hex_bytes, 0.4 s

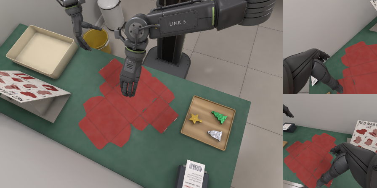R -260 563 476, 57 82 -5, -53 32 -78, 81, tips 13 -10 103, 18 89 104, 3 90 105, -11 90 102, -24 88 86. L -92 542 255, 0 100 0, 41 0 91, 81, tips 13 10 103, 18 -89 104, 3 -90 105, -11 -90 102, -24 -88 86. Base. Camera 869, -9 93 35, 100 9 0

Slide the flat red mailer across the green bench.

8F581A94076A55E87D0008008008008008008008008008008008008008008008007FB8017FF800800800000800800800800800800800800800800800800800800800800800800
